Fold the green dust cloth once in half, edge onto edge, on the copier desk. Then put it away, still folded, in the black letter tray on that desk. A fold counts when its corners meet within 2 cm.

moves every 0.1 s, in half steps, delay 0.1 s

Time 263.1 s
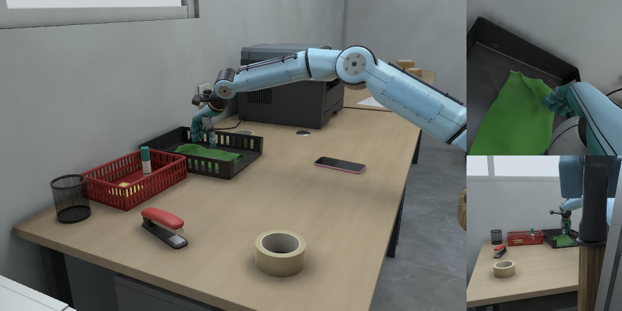C520 R473605573500600501428500570078t515501625i521594626m504594625r488593621l472594607e583536523

R553500457499456502500t500502500i500497500m500495501r500497500l500498501
R549498459499458502500t500499500i500501500m500499500r500498500
R543498467499464502500t500506500i500497500m500499500
R533498475500474500500t500500499i500499500m500498500
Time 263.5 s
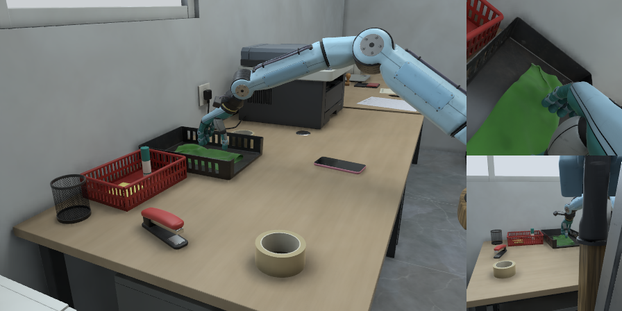C520 R481605567500600501414499551075t515503625i521593626m504592626r488590621l472592608e594527528

R522498483500482500500t500498500i500501500m500499500
Rt500504500i500498500m500497500
Rt500501500i500500499m500499500
Rt500499500i500500499m500500499
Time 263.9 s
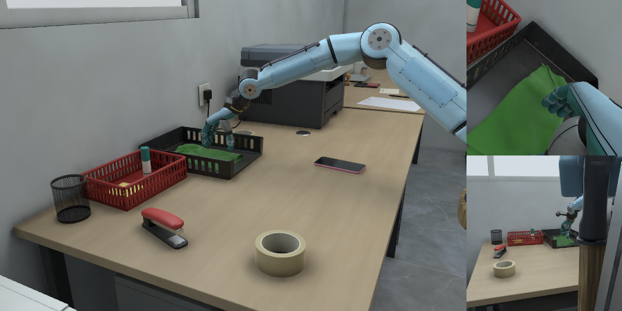C520 R483605565500600501410499545070t515506625i521591625m504589626r488590621l472592608e598526530

Rt500504500i500498500m500498500
Rt500499500m499500500
Rm499500500
Rt503500500i500502500m500501500
